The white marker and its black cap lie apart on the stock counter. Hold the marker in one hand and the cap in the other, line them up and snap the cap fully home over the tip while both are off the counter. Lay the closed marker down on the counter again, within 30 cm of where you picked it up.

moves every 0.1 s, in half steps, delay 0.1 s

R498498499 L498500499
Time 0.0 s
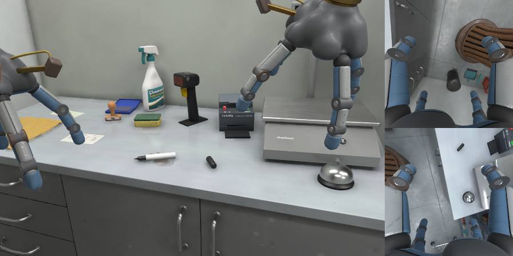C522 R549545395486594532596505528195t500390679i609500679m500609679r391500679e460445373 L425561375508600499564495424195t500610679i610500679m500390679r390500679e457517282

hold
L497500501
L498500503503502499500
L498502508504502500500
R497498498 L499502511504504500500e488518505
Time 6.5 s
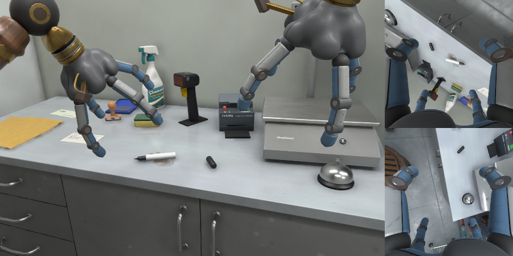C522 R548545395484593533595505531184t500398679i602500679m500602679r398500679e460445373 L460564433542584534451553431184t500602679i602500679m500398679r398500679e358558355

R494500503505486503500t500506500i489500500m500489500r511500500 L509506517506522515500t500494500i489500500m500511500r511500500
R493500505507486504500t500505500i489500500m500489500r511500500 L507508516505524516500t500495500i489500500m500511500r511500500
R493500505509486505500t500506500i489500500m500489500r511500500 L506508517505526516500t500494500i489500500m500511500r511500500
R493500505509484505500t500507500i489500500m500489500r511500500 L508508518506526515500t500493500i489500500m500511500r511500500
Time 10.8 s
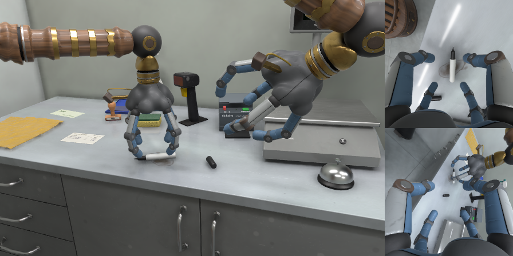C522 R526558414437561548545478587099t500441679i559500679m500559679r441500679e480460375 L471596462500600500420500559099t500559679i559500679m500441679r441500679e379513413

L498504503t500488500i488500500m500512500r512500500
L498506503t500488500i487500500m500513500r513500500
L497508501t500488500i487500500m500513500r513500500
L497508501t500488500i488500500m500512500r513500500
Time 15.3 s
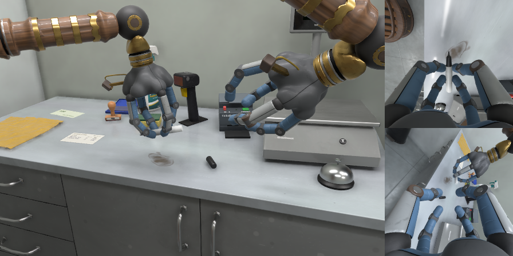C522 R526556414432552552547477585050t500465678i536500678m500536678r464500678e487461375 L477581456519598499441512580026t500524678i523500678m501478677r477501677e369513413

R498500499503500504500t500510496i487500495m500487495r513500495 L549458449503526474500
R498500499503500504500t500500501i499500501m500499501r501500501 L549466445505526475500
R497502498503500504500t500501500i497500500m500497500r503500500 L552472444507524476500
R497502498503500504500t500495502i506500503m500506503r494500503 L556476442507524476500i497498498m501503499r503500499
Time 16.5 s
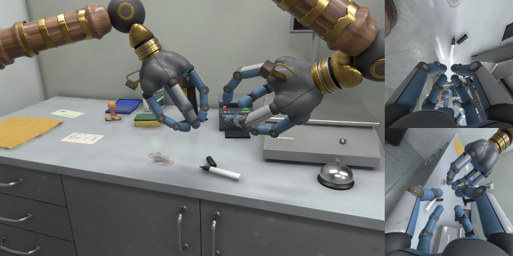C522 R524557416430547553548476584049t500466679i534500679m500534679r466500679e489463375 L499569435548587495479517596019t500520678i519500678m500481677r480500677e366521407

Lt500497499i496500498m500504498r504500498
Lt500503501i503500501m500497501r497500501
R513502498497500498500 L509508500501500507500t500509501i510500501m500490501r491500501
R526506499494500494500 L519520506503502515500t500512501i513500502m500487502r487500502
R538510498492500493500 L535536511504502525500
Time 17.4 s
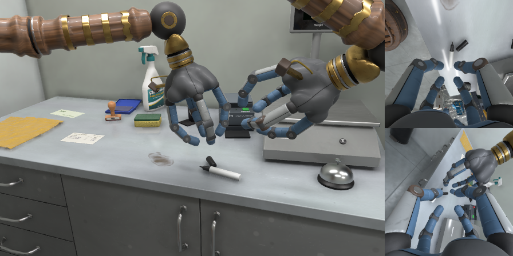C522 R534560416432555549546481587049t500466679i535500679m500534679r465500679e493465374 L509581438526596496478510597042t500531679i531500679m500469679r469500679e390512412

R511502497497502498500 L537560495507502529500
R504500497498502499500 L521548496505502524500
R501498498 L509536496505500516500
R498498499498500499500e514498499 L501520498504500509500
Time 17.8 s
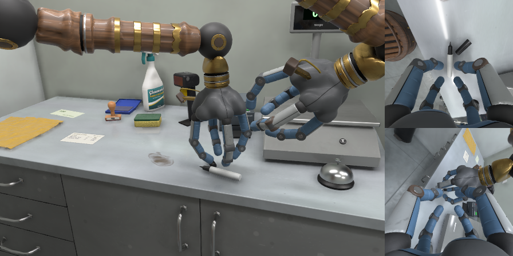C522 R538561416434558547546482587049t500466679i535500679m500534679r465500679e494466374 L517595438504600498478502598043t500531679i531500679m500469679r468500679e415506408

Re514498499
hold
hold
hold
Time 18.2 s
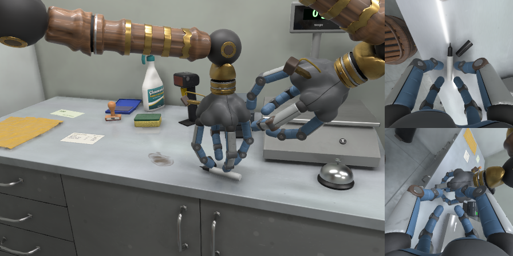C522 R538561416434559547546483587049t500466679i535500679m500534679r465500679e495465374 L518597438500600500478500598043t500531679i531500679m500469679r468500679e420505406

hold
hold
R497498498 L496500500
hold
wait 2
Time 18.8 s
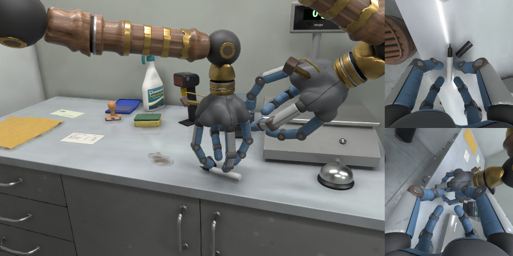C522 R538561416434559547546483587049t500466679i535500679m500534679r465500679e495465374 L517598438500600500478500598043t500531679i531500679m500469679r468500679e419505406

L501504498
L502514497500502500500
L500522496
L499524497
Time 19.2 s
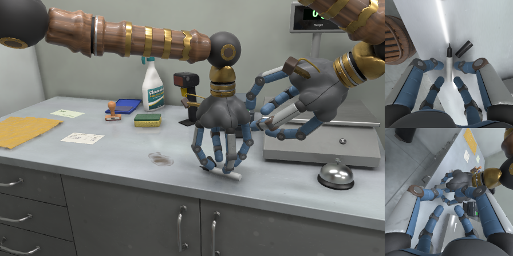C522 R538561416434559547546483587049t500466679i535500679m500534679r465500679e495465374 L518599438500600500479500598043t500531679i531500679m500469679r468500679e421506405

L497518498
L495512497
L491506495
L491502492e504496500
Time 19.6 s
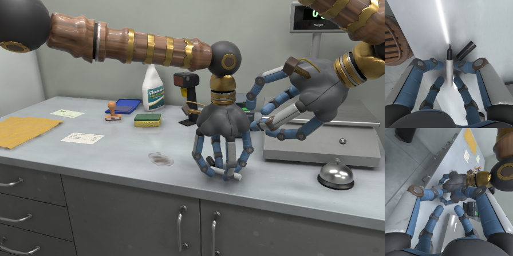C522 R538561416434559547546483587049t500466679i535500679m500534679r465500679e495465374 L518604438500600500479500598043t500531679i531500679m500469679r468500679e422507403

L490500494
L489498496
L488500498
L490500501
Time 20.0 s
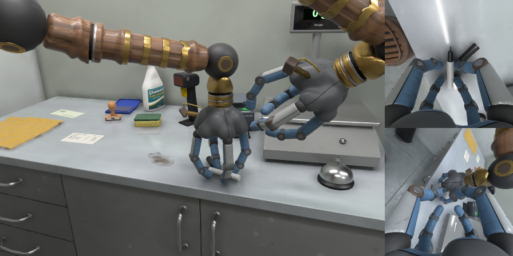C522 R538561416434559547546483587049t500466679i535500679m500534679r465500679e495465374 L516605437500600500479500598043t500531679i531500679m500469679r468500679e419508404

hold
hold
hold
L497498496
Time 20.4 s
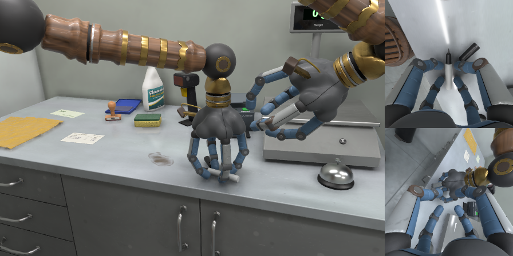C522 R538561416434559547546483587049t500466679i535500679m500534679r465500679e495465374 L515605437500600500479500598043t500531679i531500679m500469679r468500679e418508405

hold
hold
Lt500499500m500501500r501500500
L498504499t500494500i494500500m500506500r507500500
L498510499t500490500i489500500m500510500r511500500
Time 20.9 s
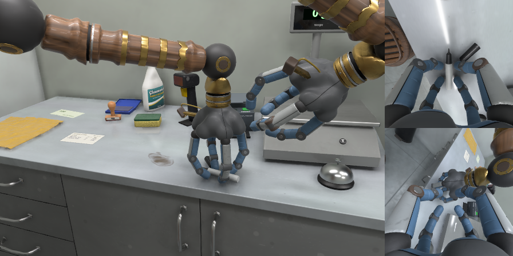C522 R538561416434559547546483587049t500466679i535500679m500534679r465500679e495465374 L515605437500600500479500598043t500531679i531500679m500469679r468500679e418508405

R498498499 L497512498499500502500t500497499i495500498m500505498r505500498
L495512497t500494497i491500496m500510496r510500496
Lt500495497i492500496
hold
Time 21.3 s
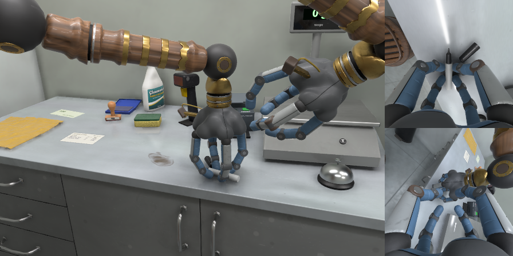C522 R537561416434559547546483587049t500466679i535500679m500534679r465500679e495465374 L515605438500600500479500598029t500524678i524500678m500476678r476500678e420508404

Li494501498
Lm499506497r506500497
hold
hold
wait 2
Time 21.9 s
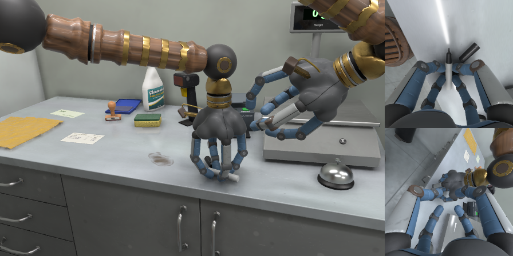C522 R538561416434559547546483587049t500466679i535500679m500534679r465500679e495465374 L515605438500600500479500598027t500524678i523500678m501477678r477500678e420508404

hold
L496504495
L497498496
L497492496
L497484496i494502497m498506497
L497480498r506498498
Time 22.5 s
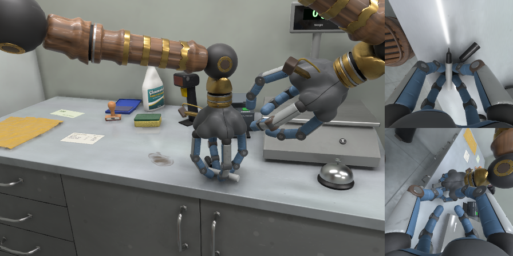C522 R538561416434559547546483587049t500466679i535500679m500534679r465500679e495465374 L515605437499600500479500598027t500524678i523500678m501477677r477501678e419508404

L498484499m498506498
L498490499
Lr506499497
hold
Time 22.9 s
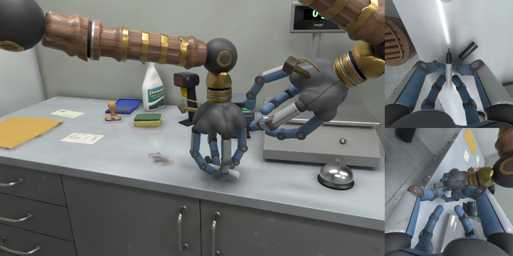C522 R538561416434559547546483587049t500466679i535500679m500534679r465500679e495465374 L515602437500600500479500598027t500524678i523500678m500477678r477500678e419507405

hold
R496500500501500503500 L497488496
R494500503 L497474498501500498500
R493502508503500504500 L497462498499500497500i495503497m498506497
R491502511504500505500 L497454498498500495500
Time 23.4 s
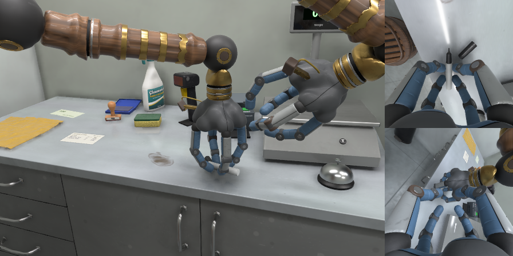C522 R537561417433558547547483587049t500466679i535500679m500534679r465500679e495465374 L515600437500600500479500598027t500524678i523500678m500477678r477501678e417507406

R492502509504502505500 L496450500498500492500
R491502509503502504500 L496448500496500491500e476486519
R491502509502500505500 L494448499496498486500
R491502509503500506500 L491450500495498484500
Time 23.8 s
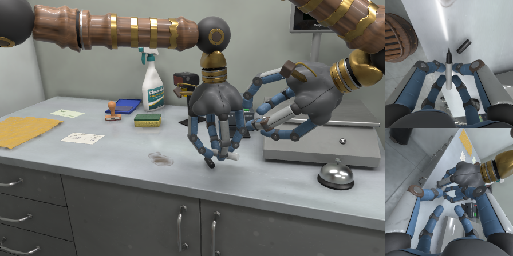C522 R536562420432554549548483586049t500466679i535500679m500534679r465500679e496466373 L515589437506600499479503598027t500524678i523500677m501477678r477501678e411505410

R492504507 L490454501493500480500
R492502507503502504500 L490460501492500477500
R492502507502502505500 L487468499493500475500
R494502506503500504500 L488474500493500475500
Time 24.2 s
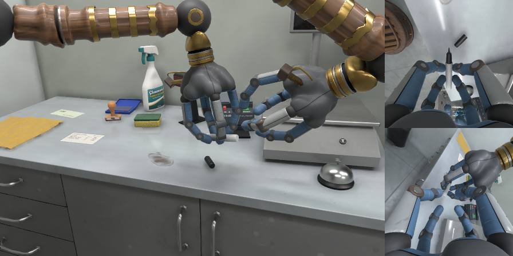C522 R534563422430551550549483586049t500466679i535500679m500534679r465500679e498468373 L514579438521598495479510597027t500524678i523500677m501477678r477501678e398507413

R494502503503500504500 L488484500493500475500
R492504502 L489490499494500478500
R491506504501502503500 L492494498496498479500
R491504504 L495498497495498481500
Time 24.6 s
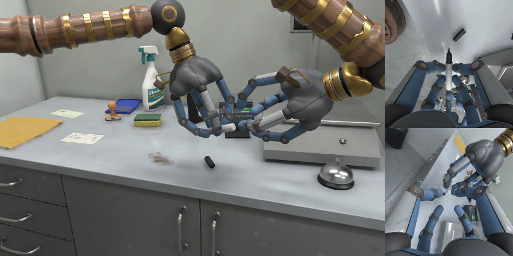C522 R532564423428548550549484585049t500466679i535500679m500534679r465500679e499469373 L512575438538592490482518597027t500524678i523500677m501477678r477501678e386514411

R491504504501500503500 L499498493495500488500t500495498i495504498m497506497r506498497e486512492
R490504506 L506496490498500492500
R495504502
hold
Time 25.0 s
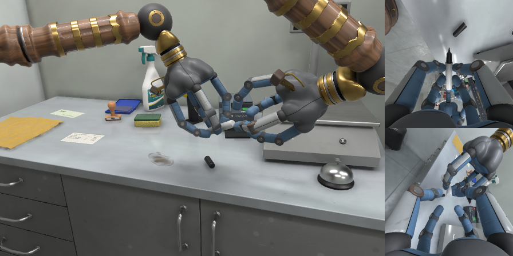C522 R530565425428546551550485585049t500466679i535500679m500534679r465500679e499470372 L513574437547587488483522596027t500524678i523501678m500477678r477501678e381518409

hold
hold
R490504506t500503500i498500500m500498500r502500500 L499498497
R478510515498500499500t500505500i495500500m500495500r505500500
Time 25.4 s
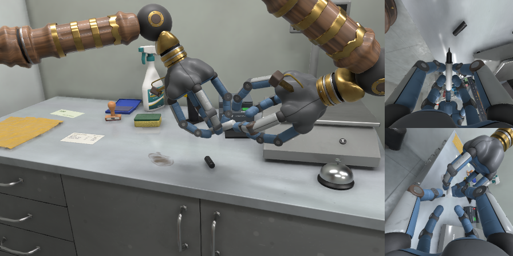C522 R530565425428547551550485585049t500466679i535500679m500534679r466500679e498470372 L513574437548587488483523596027t500524678i523501678m500477678r477501678e381519409

R470516520t500505500e491508500
R468516521t500505500i495500500m500495500r505500500e491508500
R476512514t500505500i495500500m500495500r505500500e494510499
R487506507t500505500i495500500m500495500r505500500e501510498
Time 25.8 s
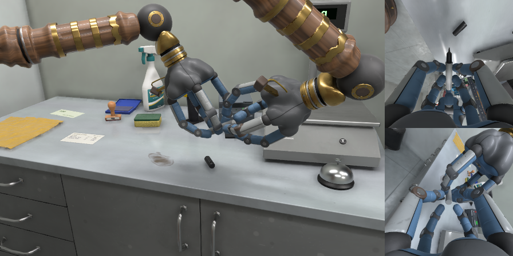C522 R523569430428547550550485585037t500472679i529500679m500529679r471500679e495471373 L513574437548587488483523596027t500524678i523501678m500477678r477501678e381518409

R495502502t500505500i495500500m500495500r505500500e505506498
Rt500505500i495500500m500495500r505500500
R499498497500500500500t500505500i495500500m500495500r505500500
Rt500505500i495500500m500495500r505500500
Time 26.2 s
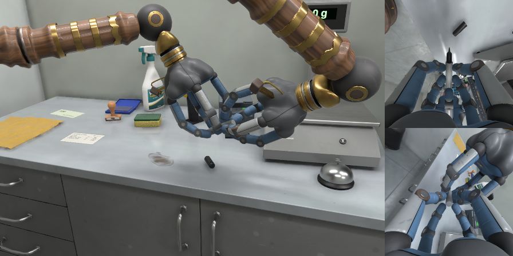C522 R523570431428547550550485585024t500479679i523500679m500523679r477500679e494471373 L513574437548587488483523596027t500524678i523501678m501478678r477501678e381519409

Rt500505500i494500500m500495500r506500500
Rt500505500i494500500m500495500r506500500
Rt500499500i494500500m500494500r506500500
Ri499500499m500499499r504500499
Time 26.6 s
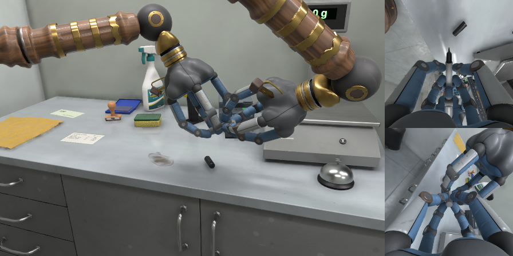C522 R523570431428547550550485585015t500484680i518500680m500518680r483500680e494471373 L513574437548587488483523596027t500524678i523501678m500478678r477501678e381519409

Rt500510495i487500492m500487492r513500492
Rt500519490i475500484m500476485r524500484
Rt500525485i467500477m500468478r532500477
Rt500523485
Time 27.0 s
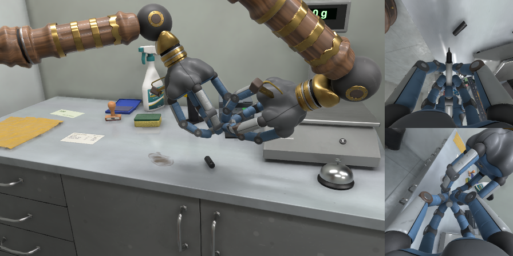C522 R523570431428547550550485585012t500485678i516500679m500516678r485500679e494471373 L513574437548587488483523596027t500524678i523501678m500478678r477501678e381519409

hold
Rt500522486
hold
hold
hold
R502496497
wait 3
L497498498t500497499i497502499m499502499r503499499
L494494499t500501500i500501500m500501500r501500500
L490490501i501500500m500499500r499500500
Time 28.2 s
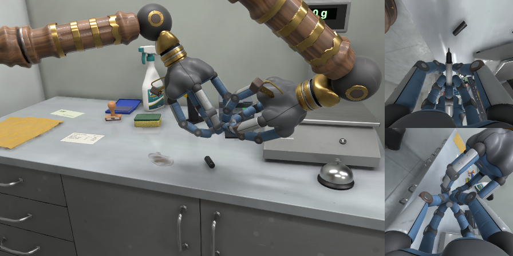C522 R523570431428547550550485585011t500486678i516500679m500516678r485500678e494471373 L513574437548587488483523596027t500524678i523500678m500477678r476501678e381519409

R502498497 L486484504t500502500i502501500m500499500r499500500
R505498496 L477474508t500502500i503500500m500497500r498500500
R508498491 L467468514502502501500t500506500i507500500m500493500r494499500
R523494479 L460474526509514505500t500511500i512500501m500487501r488499500
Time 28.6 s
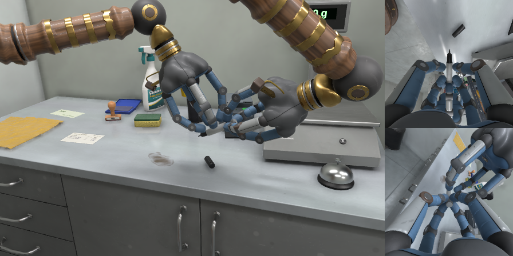C522 R523570431428547550550485585011t500486678i516500678m500516678r485500678e495471373 L509570439548587488483522596032t500527678i526501678m500475678r474501679e378518410

R542490466 L463488537516526509500t500515500i516500501m500483501r484499500
R562486455e552506490 L484516541523542515500
R573484447e562506487 L509546542528554523500
R575484448e559510485 L532570534527556529500
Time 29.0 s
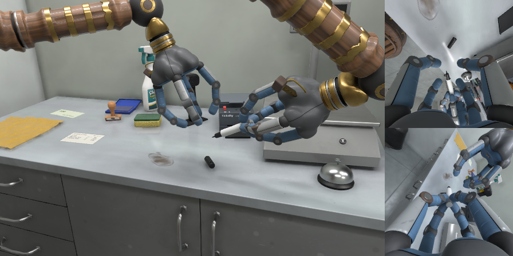C522 R534567423428548551550485585011t500486678i516500678m500516678r485500678e500472372 L502571448537592490507508599064t500542678i541501679m500459679r459500678e378511414

R566488452e550512484 L541584525527554534500
R543490464e544508488 L536584513523548533500
R524492477 L525576505516538532500
R509494489 L512560500511522525500
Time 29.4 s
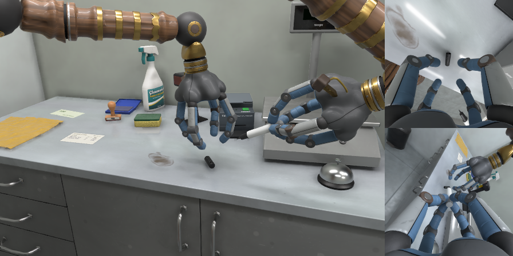C522 R547565414428547551550485585011t500486678i516500678m500516678r485500678e510472369 L509590454511599496545499590066t500543678i543501679m500457679r458500678e404501415

R500496496 L504540497509508517500
L497520496
L497504496
hold
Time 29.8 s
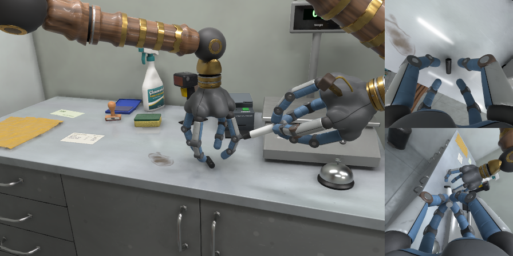C522 R548565413428547550550485585011t500486678i516500678m500516678r485500678e512472369 L510598454500600500551500586066t500543678i543501679m500457679r458500678e419500409

hold
hold
hold
R497498498
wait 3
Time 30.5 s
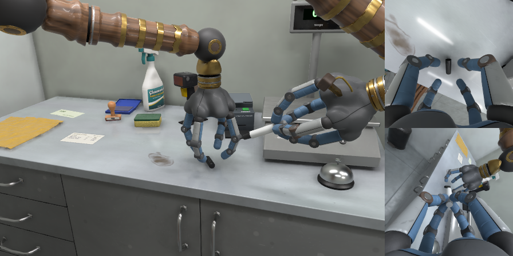C522 R547565413428547550550485585011t500486678i516500678m500516678r485500678e512473369 L510598454500600500550500586066t500543678i543501679m500457679r458500678e419500409

L497508498t500495500i495499500m500505500r505500500
L496518500t500490500i489499500m500511500r510500500
L496524500t500489500i488500500m500512500r511500500
Ri468498478m501469479 L496524500500500500500t500489500i488500500m500512500r512500500
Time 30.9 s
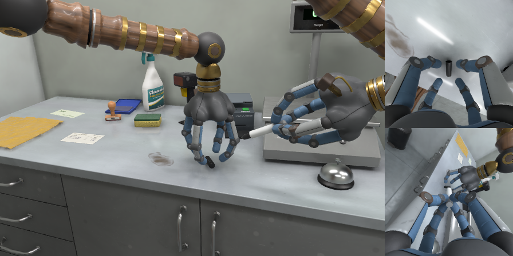C522 R547565413428547550550485585011t500486678i516500678m500516678r485500678e512473369 L510601454500600500550500586052t500536679i536500679m500464679r464500679e419501409

L497522498t500489500i488500500m500513500r512500500
L497520498t500489500i489500500m500511500r511500500
L496514495t500497499i494500498m500506498r505500498
L495512497t500496497i491500495m500508495r508500495
